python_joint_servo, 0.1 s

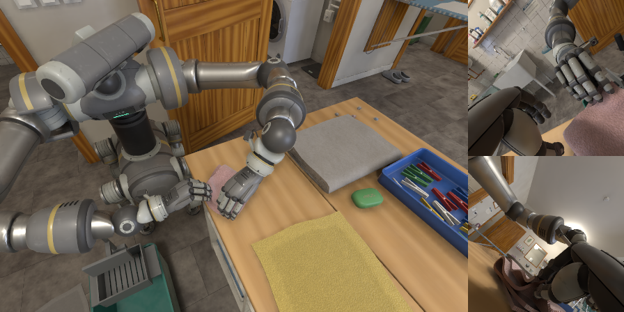R joints 128 30 -102 106 -137 -21 -143, 633 149 39, 0 83 -56, 0 56 83, 0, tips 13 30 106, 20 44 106, 2 43 108, -11 39 103, -23 40 92. L joints -34 120 84 98 128 -59 -47, 720 187 68, 4 -14 -99, -24 96 -15, 37, tips 13 -15 104, 17 -64 105, 3 -65 105, -11 -64 102, -23 -68 92. Torso joints 65. Camera 982 64 563, -60 30 -74, 44 90 0
right.servo_j([2.238, 0.522, -1.789, 1.850, -2.391, -0.358, -2.497])
right.gripper.move(0.000)
right.move_thumb(0.013, 0.030, 0.106)
right.move_index(0.020, 0.044, 0.106)
right.move_middle(0.002, 0.043, 0.108)
right.move_ring(-0.011, 0.039, 0.103)
right.move_little(-0.023, 0.040, 0.092)
left.servo_j([-0.600, 2.088, 1.473, 1.702, 2.227, -1.034, -0.817])
left.gripper.move(0.037)
left.move_thumb(0.013, -0.015, 0.104)
left.move_index(0.017, -0.064, 0.105)
left.move_middle(0.003, -0.065, 0.105)
left.move_ring(-0.011, -0.064, 0.102)
left.move_little(-0.023, -0.068, 0.092)
torso.move(0.065)

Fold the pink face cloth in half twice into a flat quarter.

right.move_thumb(0.014, 0.051, 0.098)
right.move_index(0.017, 0.033, 0.101)
right.move_middle(0.004, 0.035, 0.104)
right.move_ring(-0.011, 0.038, 0.103)
left.servo_j([-0.594, 1.959, 1.478, 1.852, 2.186, -0.911, -0.803])
left.gripper.move(0.032)
left.move_thumb(0.013, -0.016, 0.104)
left.move_index(0.017, -0.062, 0.105)
left.move_middle(0.003, -0.063, 0.105)
left.move_ring(-0.011, -0.063, 0.102)
left.move_little(-0.023, -0.067, 0.092)
